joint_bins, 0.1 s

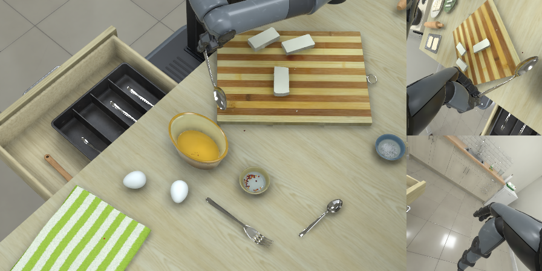R joints 60 99 -45 113 -99 71 -132, 530 -290 327, 0 0 -100, 98 -21 0, 96, tips 17 -13 122, 29 106 123, 6 107 125, -18 107 121. L joints -19 88 31 114 -72 114 -5, 341 352 287, 30 -39 -87, 85 -30 43, 0, tips 16 -39 123, 24 -52 124, 6 -52 124, -14 -43 56. Torso joints 625. Camera 1084 1026 1576, -37 -34 -86, -67 74 0

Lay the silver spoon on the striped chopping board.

128 128 128 128 128 128 128 255 128 128 128 128 128 128 128 128 128 128 128 128 102 122 149 145 114 128 116 0 128 128 128 128 128 128 128 128 128 128 128 128 128
